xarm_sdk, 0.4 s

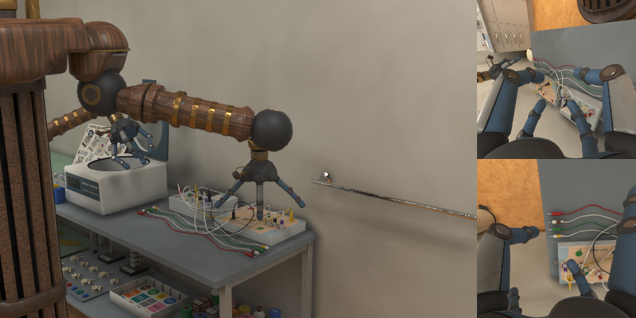R 621 -316 160, 0 0 -100, 75 66 0, 85, tips 0 -59 179, 146 0 158, 0 46 177, -145 0 157. L 521 228 277, 0 -71 -71, -70 51 -50, 84, tips 0 58 179, 45 0 179, 0 -46 179, -48 0 179. Base. Camera -650 -1413 755, 71 66 -24, 68 -73 -1
right.set_servo_cartesian([621.2, -315.9, 159.8, -179.8, 0.0, 131.3])
right.set_gripper_position(369)
right.move_thumb(0.0, -58.7, 179.0)
right.move_index(146.0, -0.1, 157.6)
right.move_middle(-0.3, 45.7, 176.7)
right.move_ring(-145.5, 0.2, 157.4)
left.set_servo_cartesian([521.1, 227.9, 277.5, -144.6, -29.8, -145.2])
left.set_gripper_position(365)
left.move_thumb(0.0, 57.6, 179.1)
left.move_index(45.2, -0.2, 178.9)
left.move_middle(0.1, -45.9, 179.1)
left.move_ring(-47.6, 0.0, 179.3)
base.move(0.0, 0.0, 0.0)

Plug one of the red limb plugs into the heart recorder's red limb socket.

right.set_servo_cartesian([585.4, -331.1, 150.5, -179.5, -0.1, 103.5])
right.set_gripper_position(210)
right.move_thumb(0.0, -39.2, 169.3)
right.move_index(146.4, -0.1, 157.4)
right.move_middle(-0.3, 26.8, 162.6)
right.move_ring(-145.6, 0.2, 157.3)
left.set_servo_cartesian([521.1, 228.0, 277.5, -144.6, -29.8, -145.2])
left.set_gripper_position(225)
left.move_thumb(0.0, 36.1, 179.2)
left.move_index(33.7, -0.2, 178.9)
left.move_middle(0.1, -33.4, 179.1)
left.move_ring(-34.6, 0.0, 179.3)
base.move(-0.1, 0.1, 0.0)
